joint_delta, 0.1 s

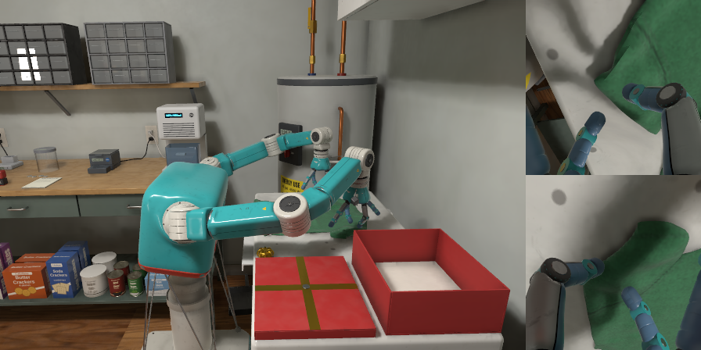R joints 101 36 -48 57 80 -115 -75, 604 -175 48, 0 0 -100, -44 90 0, 27, tips 0 -20 123, 96 0 108, 0 20 123, -96 0 108. L joints 108 50 -67 78 -77 104 -2, 550 183 52, 0 -1 -100, 57 -82 1, 27, tips 0 20 123, 96 0 108, 0 -20 123, -96 0 109. Torso joints 216. Base. Camera 306 -1214 529, 0 96 -29, 100 -1 -2

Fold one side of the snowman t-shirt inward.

R497499499500499502500500t500500500i500500500m500500500r500500500 L497499499502498496501499t500500500i500500500m500500500r500500500 B500500500
